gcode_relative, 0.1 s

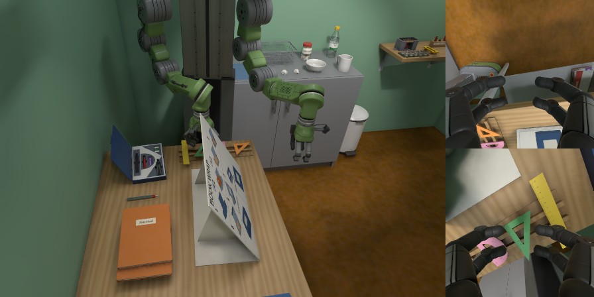R 383 12 910, 0 0 -100, -32 -95 0, 44, tips 18 -30 130, 18 30 130, -18 30 130, -18 -30 131. L 451 390 941, 0 -1 -100, 100 0 0, 42, tips 18 29 131, 18 -29 131, -18 -29 131, -18 29 130. Base. Camera 1378 119 1703, -78 -2 -63, -4 100 2

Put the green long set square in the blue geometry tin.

T1 G91 G1 X0.0 Y-0.3 Z-3.3 A0.0 B0.0 C0.0 S44.0
T2 G91 G1 X0.0 Y-0.4 Z0.2 A0.0 B0.0 C0.0 S42.6
